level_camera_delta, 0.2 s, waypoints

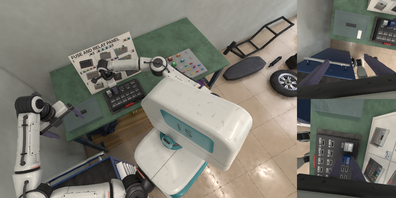R -281 918 520, 0 100 0, -45 0 89, 27. L -419 705 204, 0 100 0, 70 0 71, 128. Base. Camera 1822, -5 90 43, 100 5 0

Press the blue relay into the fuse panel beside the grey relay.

R500512500500500500474 L499501501500500500500 B500500500
